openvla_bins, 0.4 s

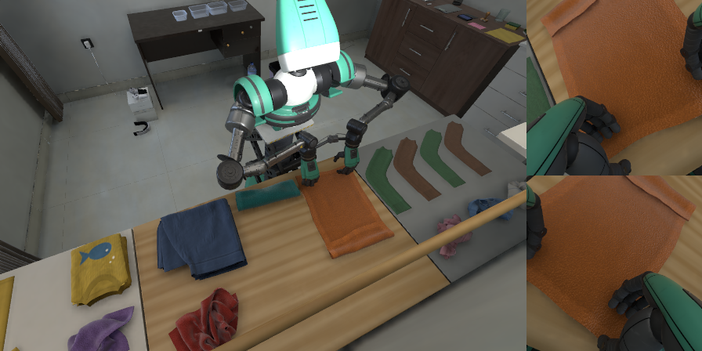R 206 -3 1128, -7 22 97, 32 93 -18, 38, tips 15 21 124, 21 73 125, 4 73 125, -12 73 121, -27 75 109. L 351 -47 1165, -25 25 94, -32 -93 17, 37, tips 15 -21 124, 21 -73 125, 4 -73 125, -12 -73 121, -28 -75 109. Base. Camera 1738, 1 -61 -80

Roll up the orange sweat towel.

141 154 94 117 132 125 94 128 127 128 128 127 128 128 127 128 128 131 128 128 130 128 144 152 93 112 132 125 95 128 130 128 128 129 128 128 129 128 128 125 128 128 125 128 128 128 128
